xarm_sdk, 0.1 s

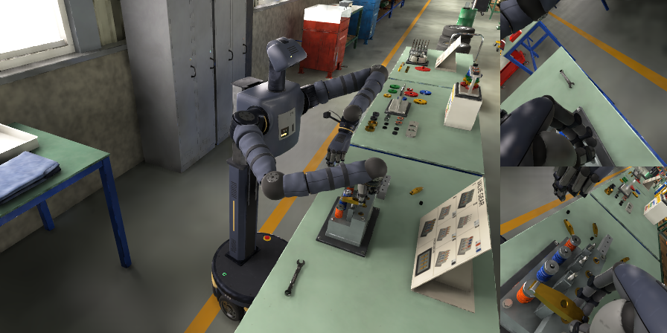R 544 -120 1056, 1 -1 -100, -33 94 -1, 12, tips 15 33 124, 23 61 126, 6 59 125, -10 42 56, -22 42 51. L 340 28 1060, 0 0 -100, -11 99 0, 0, tips 15 -43 124, 24 -52 125, 6 -51 125, -10 -41 60, -21 -40 55. Base. Camera 888 -1176 1823, -54 66 -53, 76 65 3
right.set_servo_cartesian([544.5, -120.3, 1056.0, -179.5, 0.3, -160.4])
right.set_gripper_position(106)
right.move_thumb(15.1, 32.9, 124.2)
right.move_index(23.3, 61.1, 125.7)
right.move_middle(6.2, 58.6, 125.3)
right.move_ring(-10.2, 41.6, 56.4)
right.move_little(-21.7, 41.7, 51.0)
left.set_servo_cartesian([340.4, 28.4, 1059.8, 179.8, -0.2, -173.8])
left.set_gripper_position(0)
left.move_thumb(15.4, -42.7, 124.4)
left.move_index(23.8, -52.1, 124.9)
left.move_middle(6.3, -50.7, 125.5)
left.move_ring(-9.5, -41.5, 60.3)
left.move_little(-21.3, -40.3, 55.1)
base.move(0.0, 0.0, 0.0)

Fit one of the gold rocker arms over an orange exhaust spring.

right.set_servo_cartesian([539.8, -104.7, 1047.8, -180.0, 0.0, -161.9])
right.set_gripper_position(3)
right.move_thumb(17.0, 50.6, 118.0)
right.move_index(21.8, 51.0, 122.5)
right.move_middle(5.4, 50.0, 121.3)
right.move_ring(-10.2, 43.6, 55.4)
right.move_little(-21.1, 41.1, 51.3)
left.set_servo_cartesian([340.2, 28.0, 1059.6, 179.8, -0.2, -173.8])
left.move_thumb(16.0, -45.7, 123.2)
left.move_index(23.3, -50.4, 124.3)
left.move_middle(6.0, -48.3, 124.3)
left.move_ring(-9.6, -41.6, 60.1)
left.move_little(-21.0, -40.3, 55.3)
base.move(-0.1, 0.0, 0.0)
